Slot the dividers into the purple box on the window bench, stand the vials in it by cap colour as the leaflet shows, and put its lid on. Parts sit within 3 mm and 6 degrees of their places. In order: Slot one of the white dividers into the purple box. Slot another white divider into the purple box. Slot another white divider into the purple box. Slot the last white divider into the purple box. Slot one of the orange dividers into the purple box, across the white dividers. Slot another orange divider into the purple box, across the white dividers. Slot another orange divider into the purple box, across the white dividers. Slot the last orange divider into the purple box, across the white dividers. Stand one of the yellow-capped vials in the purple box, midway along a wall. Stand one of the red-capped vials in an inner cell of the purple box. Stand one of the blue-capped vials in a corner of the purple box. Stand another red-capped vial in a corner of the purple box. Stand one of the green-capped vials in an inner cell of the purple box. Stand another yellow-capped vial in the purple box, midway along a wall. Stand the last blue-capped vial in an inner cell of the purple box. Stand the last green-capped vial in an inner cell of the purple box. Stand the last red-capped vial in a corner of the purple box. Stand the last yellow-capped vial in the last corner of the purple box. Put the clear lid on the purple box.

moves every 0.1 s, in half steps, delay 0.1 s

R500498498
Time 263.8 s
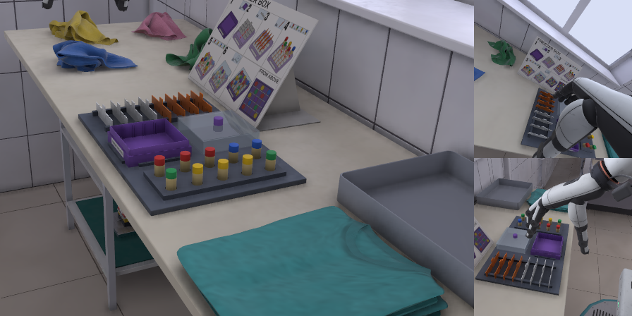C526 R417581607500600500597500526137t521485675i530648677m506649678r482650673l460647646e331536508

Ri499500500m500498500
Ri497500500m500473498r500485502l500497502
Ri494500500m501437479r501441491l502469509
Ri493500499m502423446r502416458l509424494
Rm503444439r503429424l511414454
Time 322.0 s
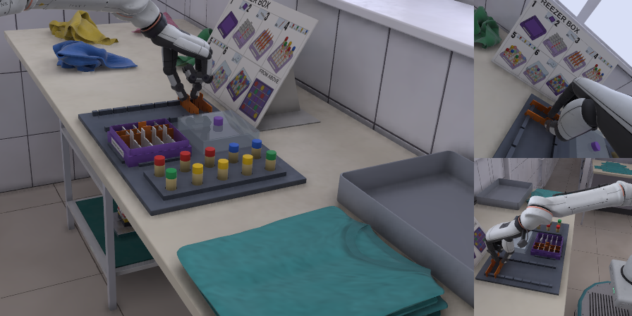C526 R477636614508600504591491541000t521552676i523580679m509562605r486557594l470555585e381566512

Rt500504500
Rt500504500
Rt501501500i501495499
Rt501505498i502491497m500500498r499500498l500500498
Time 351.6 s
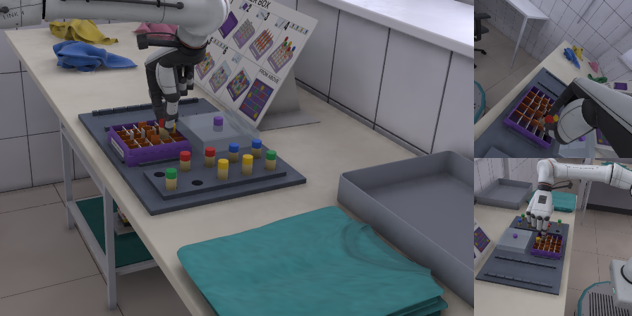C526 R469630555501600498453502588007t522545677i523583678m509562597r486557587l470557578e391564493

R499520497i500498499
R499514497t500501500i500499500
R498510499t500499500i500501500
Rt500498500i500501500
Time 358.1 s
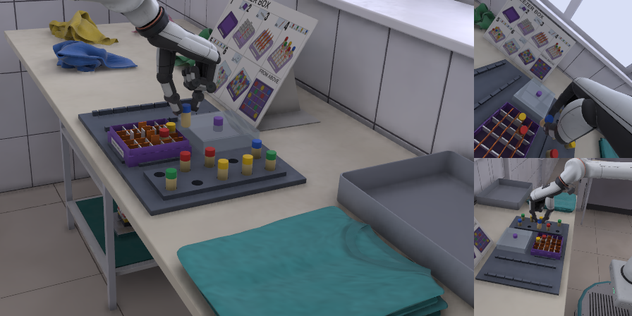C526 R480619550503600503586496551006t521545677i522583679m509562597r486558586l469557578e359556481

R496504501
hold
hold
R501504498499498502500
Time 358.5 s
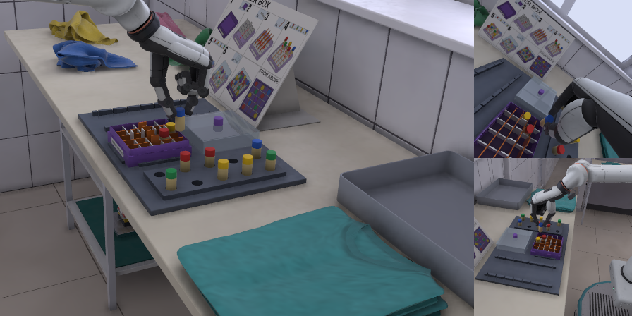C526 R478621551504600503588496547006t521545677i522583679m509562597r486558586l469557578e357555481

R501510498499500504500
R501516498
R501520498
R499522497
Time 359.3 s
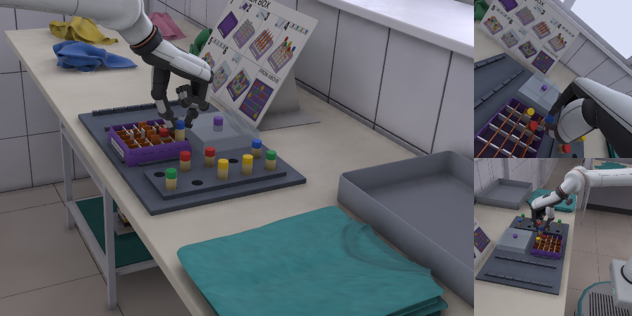C526 R478629550502600502588498547006t521545677i522583679m509562597r486558586l469557578e359556481

R499522497t501503500i501497499
R501514498t500501500i500499500
R501510498t500499500i500501500
Ri500502500
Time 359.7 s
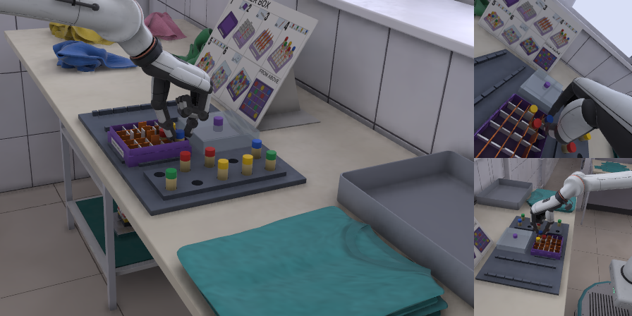C526 R478634550502600502588497547007t521545677i522584679m509562597r486558586l469557578e359556482

Rt500498500i500502500
Rt500498500i499503500
Rt500496500i499507500m500500501r500500501l500500501
Rt500498500m500500503r500500503l500500502
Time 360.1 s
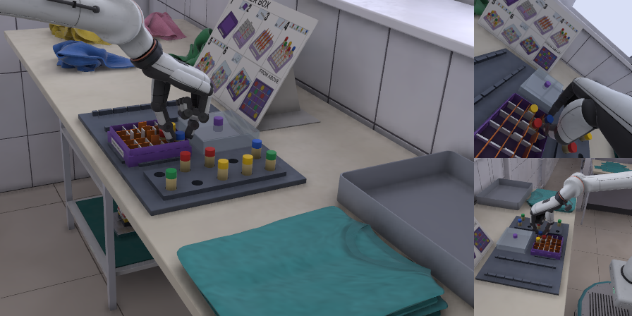C526 R478634550502600502588497547010t521543677i522585679m509562597r486558586l469557578e359556482

Rt500500499m500499505r500501504
Rt500502500i499501500m500499505r500500503l500500502
Rm500500503r500500503l500500502
R498494499t500498500i500502499m500501503r500500503l500500502
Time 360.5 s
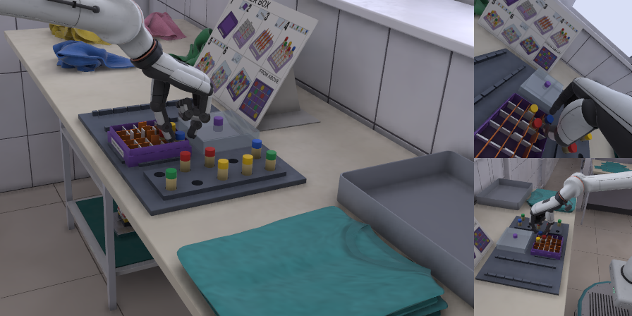C526 R478634550502600502588497547013t521542676i522591679m509561603r486558590l469557580e359556482

R498476499502500501500t500492500i500508499r500500503l501500502
R502456494r500499502
R522448474l501499501
R546456452499500497500l500499501
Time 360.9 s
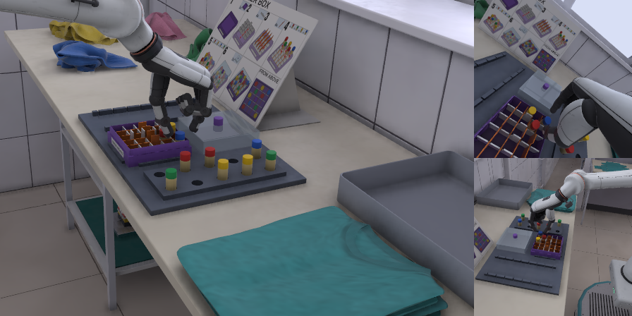C526 R478630550502600503588497547023t521536677i522597678m509562605r486558593l469557583e359556481

R564478437l500499501
R567500434l500499501
R552522448500502500500
R530534468499502497500l501500501
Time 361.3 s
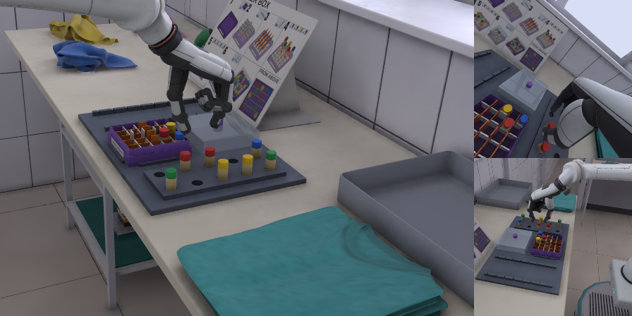C526 R492625537502600502588497547026t521534677i522599678m509562605r486557594l469556584e366556483

R512526485
hold
hold
hold
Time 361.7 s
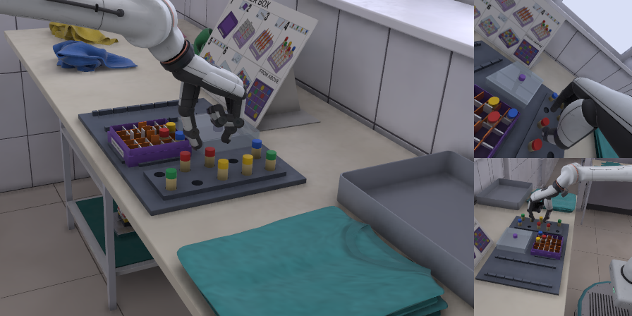C526 R494629534503600502588496547026t521534677i522599678m509562605r486557594l470556584e367556483

hold
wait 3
R500498500
hold
hold
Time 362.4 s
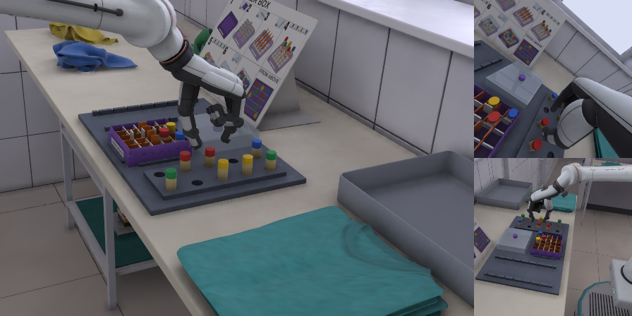C526 R494629534503600502588496547026t521534677i522599678m509562605r486557594l470556585e367556483

R498500499
R498504499t500505500i500497500
R496514499
R496520499t500505500i500497500
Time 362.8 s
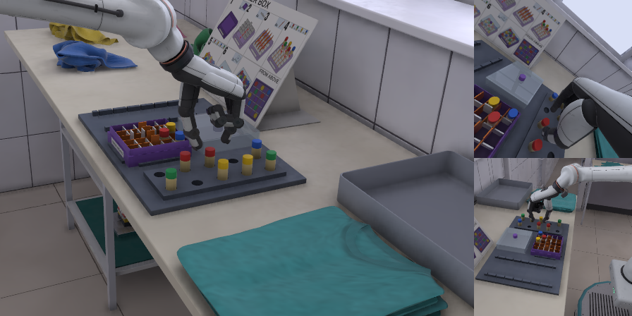C526 R494631534503600502588496547021t521538677i522597678m509562605r486557594l470556585e367556483

R499518497t500504500i500497500
R499514497t500504500i500497500
R498512499t500504500i500496500
R498508499t500504500
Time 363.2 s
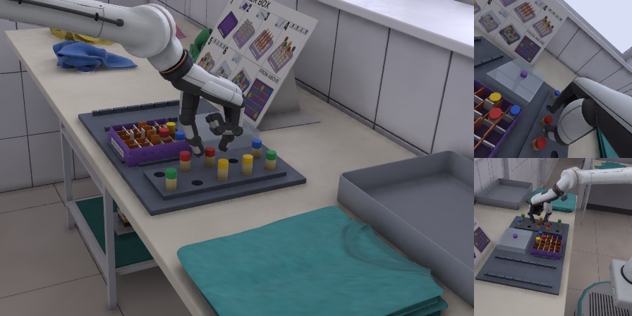C526 R494634534503600502588496547016t521542677i522595678m509562605r486557594l470556585e367556483

Rt500504500i500496500
Rt500504500i500496500
Rt500504500
Rt500504500i500496500
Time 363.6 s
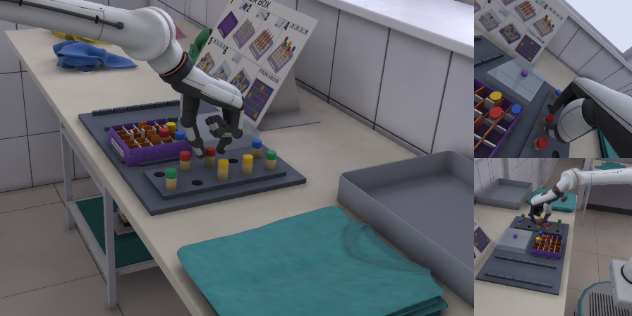C526 R494635534503600502588496547008t522547677i522590678m509562605r486557594l470556585e367556483

Rt500504500i500496500
Rt500501500i500496500
Rt500503499i500498499m500500499r500500499l500500499
Ri500498499m500500496r500500496l500500497
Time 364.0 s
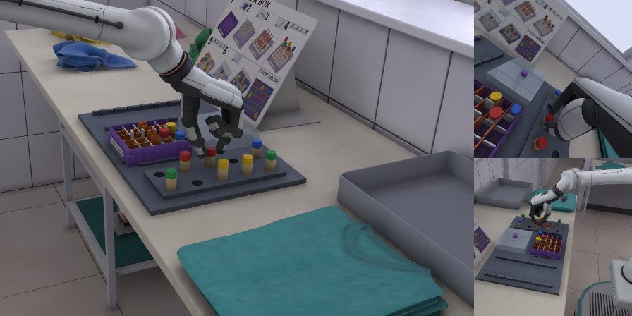C526 R494635534503600502588496547006t522548677i522587678m509562605r486557594l470556584e367556483

R498490499t500506498i500496499m500499495l500500496
R498470499t500505499m500500495r500500496
R500444500m500500496r499501497l500501497
R497426501
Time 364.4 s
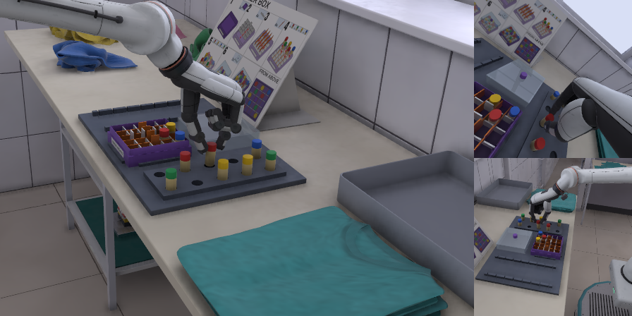C526 R494629534504600502588496547005t522549677i522587678m509562599r486557589l470556580e367556483

R485426518m500500498r500501497
R466444543
R450468567
R439488579
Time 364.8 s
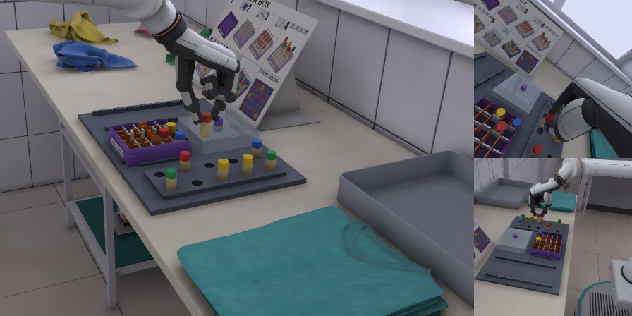C526 R489618541504600502588496546005t521549677i522587678m509563598r486558586l469557579e364556483

R436498582
R435500584502500501500
R438498582
R438500582
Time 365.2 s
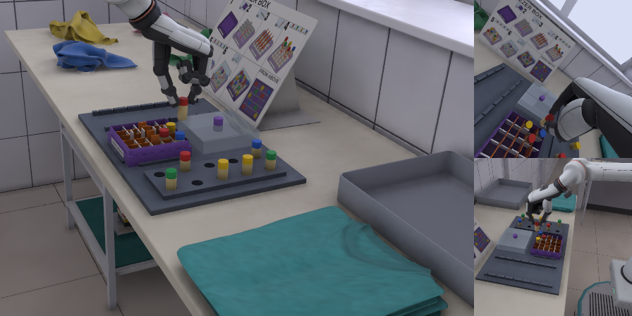C526 R476617559504600502589495546005t521549677i522587678m509563598r486558586l469557579e360556482

R446510570
R460520550
R478522528501500503500
R490512509
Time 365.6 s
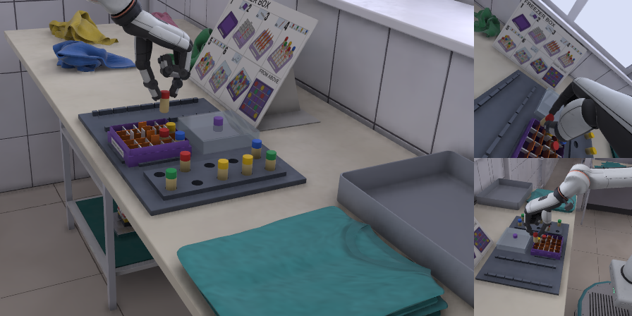C526 R466620573504600502589496546005t521549677i522587678m509563598r486558586l469557579e359556483

R498502499
hold
hold
hold
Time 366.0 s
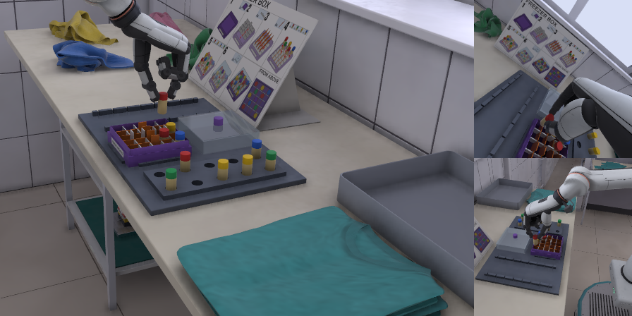C526 R465621573503600502589496546005t521549677i522587678m509563598r486558586l469557579e359556483

hold
R501500496
hold
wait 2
R495498496504500493500
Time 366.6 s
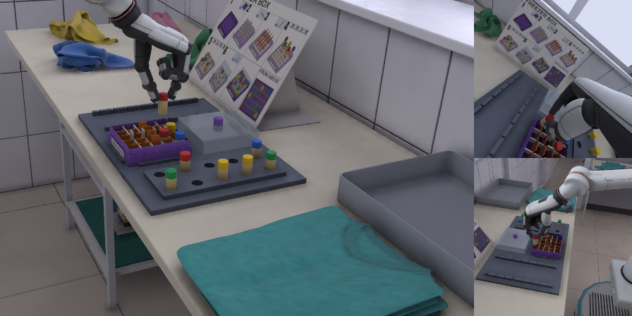C526 R466621573503600502589496546005t521549677i522587678m509563598r486558586l469557579e359556483

R491498495506502489500
R493502496505502491500
R497508497503500497500
R499516497
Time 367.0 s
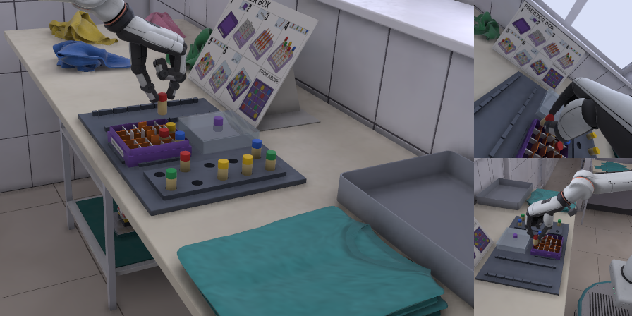C526 R465622573509599505589490545005t521549677i522587678m509563598r486558586l469557579e356555480

R499518497
R500522500
R500522500
R499526497
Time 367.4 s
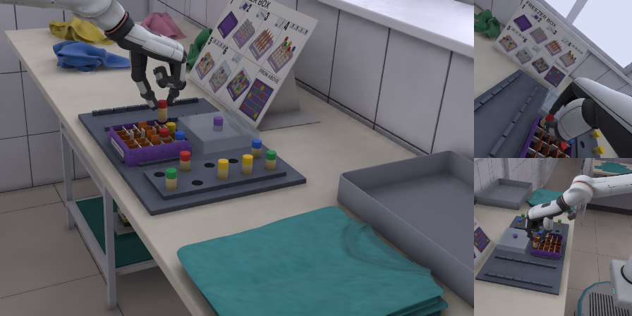C526 R465627573508599506589490545005t521549677i522587678m509563598r486558586l469557579e356555481

R499530497
R501526498
R501522498t500503499i501497499l501500499
R499516497t500501500i500499500l500500499
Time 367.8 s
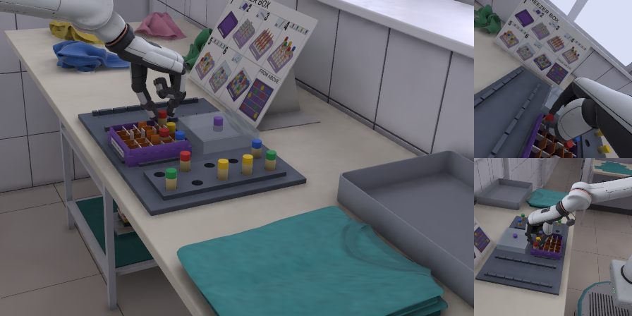C526 R465633573508599506589490545005t521549677i522587678m509563598r486558586l469557578e357555481

R498508499t500499500i500501500l500500501
R498502499t500499500i499502500l500500501
Rt500498500i499502500
Rt500498500i499503500
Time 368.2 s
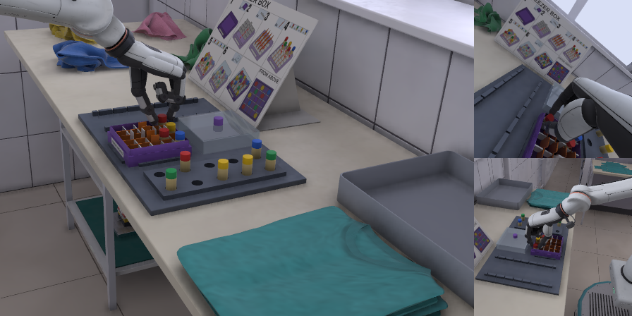C526 R465634573509599506589490545007t521547677i522589678m509563598r486558586l469557579e357555481

Rt500496500i500504500
Rt500495500i500502500m500500503r500500503l500500502
Ri500500499m500499505l501499503
Rt500498500i500499500l501498504
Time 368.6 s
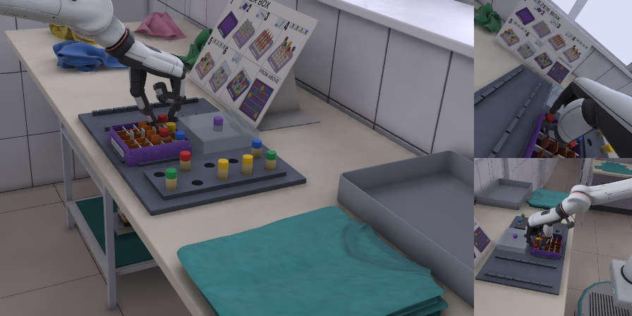C526 R465634573509599506589490545013t521543677i522592678m510562599r486558588l469557580e357555481

Rm499500503r499500503l501499503
R501496498t500497499i499502500m499500503l500500503
R501474496t500492500i499508500m499500503r500500503
R504452493r500500503
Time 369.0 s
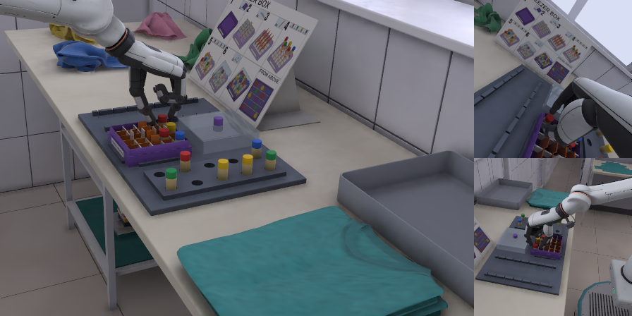C526 R465634573508599505589490545015t521541677i522592678m509562604r486558591l469555584e357555481

R531446479r500499502l501500500
R560460461497500501500i500502500
R581478447
R590492442499500502500
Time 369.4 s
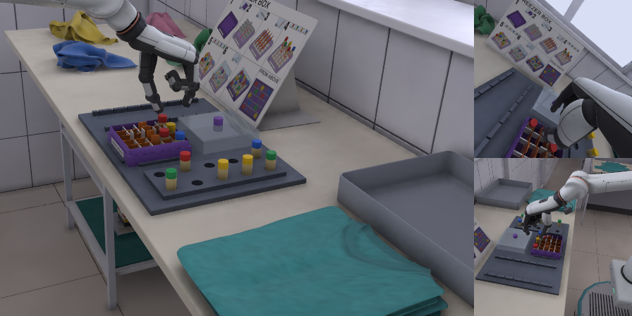C526 R476624566508600504589491546025t521534677i521599678m509562605r486557593l470555585e360556483

R593498439499500502500
R593500439
R593498439497502501500
R590498440
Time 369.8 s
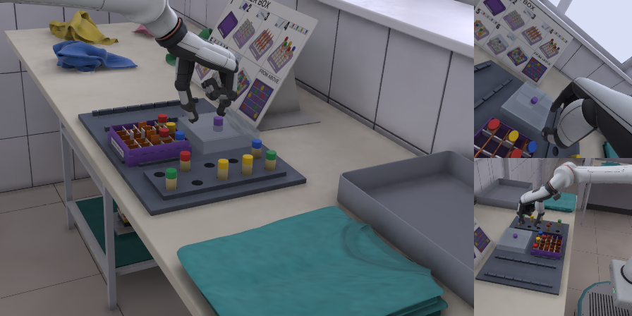C526 R493624554505600504589493546025t521534677i522599678m509562605r486557593l470555584e369557486

R590498440
R590500440500502500500
R590502442
R585506444498500499500
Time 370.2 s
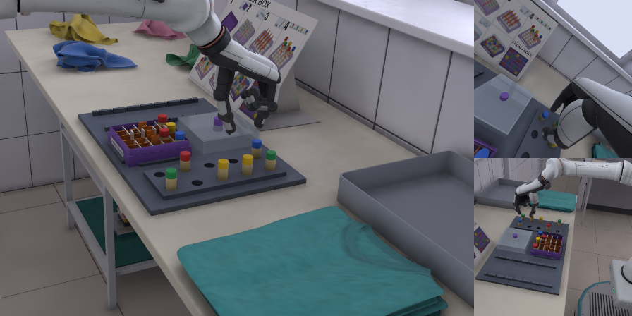C526 R513624542504600503589496545025t521534677i522599678m509562605r486557593l470555584e383561489

R561520457498500499500
R536534474
R515526488
hold
